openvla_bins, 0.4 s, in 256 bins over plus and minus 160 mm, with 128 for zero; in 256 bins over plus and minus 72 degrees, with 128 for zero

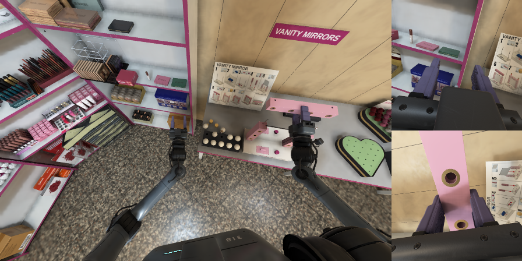R 494 -91 617, 17 -95 27, 4 29 96, 43. L -95 -66 741, -3 -93 38, 100 -3 1, 56. Base. Head -10 68. Camera 908, 0 -37 -93

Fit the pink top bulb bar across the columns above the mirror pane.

132 174 144 120 125 131 91 128 128 128 128 128 128 152 128 128 128 128 128
